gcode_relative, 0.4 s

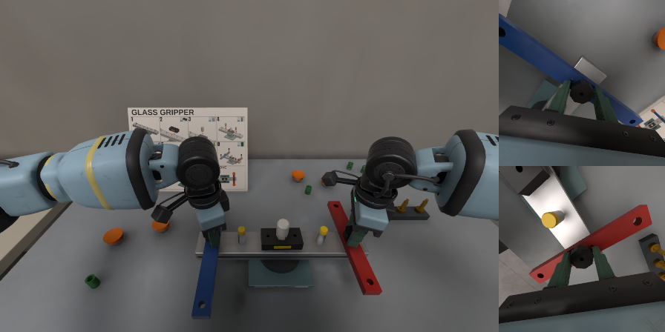R 468 -243 120, 0 0 -100, 94 -33 0, 37. L 468 88 119, 0 0 -100, 91 41 0, 40. Base. Camera 186 0 536, 79 0 -61, 0 -100 0

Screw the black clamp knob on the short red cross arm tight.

T1 G91 G1 X-1.0 Y0.3 Z-1.1 A0.0 B0.0 C34.3 S47.5
T2 G91 G1 X0.3 Y-0.7 Z0.0 A0.0 B-0.1 C33.3 S47.0
